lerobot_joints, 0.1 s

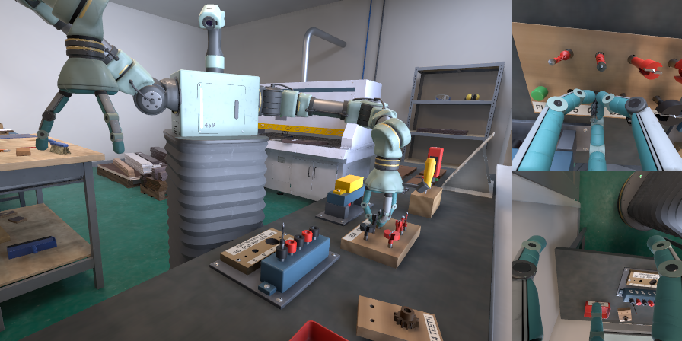R joints -18 133 15 118 -77 78 101, 381 -356 272, 0 0 -100, 0 100 0, 142, tips 0 -82 147, 71 41 147, -71 41 147. L joints 83 53 -95 97 -125 96 -17, 501 324 50, 0 0 -100, 85 -53 0, 3, tips 0 8 145, 9 -6 146, -10 -4 146. Torso joints 399. Base. Camera 994 -314 345, -87 44 -22, 44 90 3
{"right_j1.pos": -17.6, "right_j2.pos": 133.1, "right_j3.pos": 14.9, "right_j4.pos": 118.2, "right_j5.pos": -77.2, "right_j6.pos": 77.7, "right_j7.pos": 101.2, "right_grip.pos": 100, "right_thumb_x.pos": 0.0, "right_thumb_y.pos": -81.8, "right_thumb_z.pos": 146.7, "right_index_x.pos": 70.7, "right_index_y.pos": 40.8, "right_index_z.pos": 146.7, "right_middle_x.pos": -70.7, "right_middle_y.pos": 40.8, "right_middle_z.pos": 146.7, "left_j1.pos": 82.6, "left_j2.pos": 53.4, "left_j3.pos": -94.8, "left_j4.pos": 97.0, "left_j5.pos": -125.1, "left_j6.pos": 95.5, "left_j7.pos": -16.6, "left_grip.pos": 2, "left_thumb_x.pos": 0.0, "left_thumb_y.pos": 7.6, "left_thumb_z.pos": 145.5, "left_index_x.pos": 9.2, "left_index_y.pos": -5.6, "left_index_z.pos": 146.0, "left_middle_x.pos": -9.8, "left_middle_y.pos": -4.3, "left_middle_z.pos": 145.7, "t1.pos": 399.3, "forward.pos": 0.0, "left.pos": 0.0, "turn_left.pos": 0.0}

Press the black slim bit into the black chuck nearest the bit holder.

{"right_j1.pos": -17.5, "right_j2.pos": 133.1, "right_j3.pos": 14.8, "right_j4.pos": 118.2, "right_j5.pos": -77.2, "right_j6.pos": 77.7, "right_j7.pos": 101.2, "right_grip.pos": 100, "right_thumb_x.pos": 0.0, "right_thumb_y.pos": -81.8, "right_thumb_z.pos": 146.7, "right_index_x.pos": 70.7, "right_index_y.pos": 40.8, "right_index_z.pos": 146.8, "right_middle_x.pos": -70.7, "right_middle_y.pos": 40.8, "right_middle_z.pos": 146.8, "left_j1.pos": 83.9, "left_j2.pos": 53.7, "left_j3.pos": -94.7, "left_j4.pos": 97.5, "left_j5.pos": -124.8, "left_j6.pos": 96.8, "left_j7.pos": -17.1, "left_grip.pos": 1, "left_thumb_x.pos": 0.0, "left_thumb_y.pos": -5.4, "left_thumb_z.pos": 138.5, "left_index_x.pos": -9.2, "left_index_y.pos": 5.7, "left_index_z.pos": 133.4, "left_middle_x.pos": 8.3, "left_middle_y.pos": 4.3, "left_middle_z.pos": 134.8, "t1.pos": 399.3, "forward.pos": 0.1, "left.pos": -0.1, "turn_left.pos": 0.0}
